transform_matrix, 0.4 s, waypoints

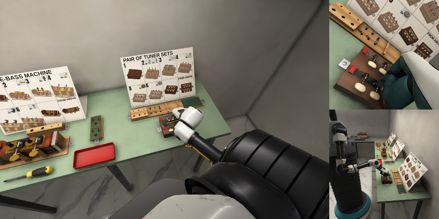R 366 -380 58, 3 -1 -100, 92 -38 3, 0, tips 21 44 80, 18 44 123, 6 44 75, -10 40 66, -22 39 60. Base. Head -38 52. Camera 46 -49 747, 49 -38 -78, -62 -79 0
matrix: 0.381 0.924 0.026 0.366 0.924 -0.381 -0.009 -0.380 0.001 0.027 -1.000 0.058; gripper: 0.000; thumb: 0.021 0.044 0.080; index: 0.018 0.044 0.123; middle: 0.006 0.044 0.075; ring: -0.010 0.040 0.066; little: -0.022 0.039 0.060
base: 0.000 0.000 0.000
head: -0.666 0.899

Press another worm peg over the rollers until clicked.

matrix: 0.389 0.921 -0.001 0.365 0.921 -0.389 0.002 -0.373 0.002 -0.002 -1.000 0.068; index: 0.016 0.056 0.127; middle: 0.006 0.043 0.075; ring: -0.010 0.040 0.067; little: -0.023 0.039 0.061
base: 0.000 0.001 0.001
head: -0.659 0.899
